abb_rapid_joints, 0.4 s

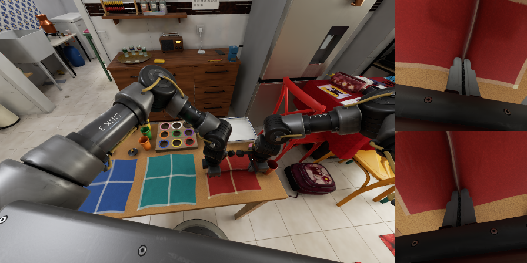R joints 93 25 -125 111 -58 -9 -113, 450 -205 13, 0 0 -100, 97 26 0, 2. L joints 92 -8 -122 101 -58 -3 121, 401 -12 13, -1 0 -100, -97 -25 1, 2. Torso joints 741. Base. Camera 126 12 633, 64 10 -76, 15 -99 0
T_ROB_R: MoveAbsJ [93.0,25.1,-124.8,110.6,-57.5,-8.7,-112.8], vmax, fine, tool0;
T_ROB_R: g_MoveTo 2.2;
T_ROB_L: MoveAbsJ [92.3,-7.8,-122.0,100.6,-57.5,-3.2,121.3], vmax, fine, tool0;
T_ROB_L: g_MoveTo 2.1;
Set_torso [740.6];
Set_base [0.0,0.0,0.0];

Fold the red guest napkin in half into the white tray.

T_ROB_R: MoveAbsJ [97.2,26.1,-123.1,114.4,-60.1,-6.0,-110.1], vmax, fine, tool0;
T_ROB_R: g_MoveTo 0.0;
T_ROB_L: MoveAbsJ [96.1,-6.6,-118.6,104.3,-59.8,-0.8,124.1], vmax, fine, tool0;
T_ROB_L: g_MoveTo 0.0;
Set_base [-0.1,0.0,0.0];
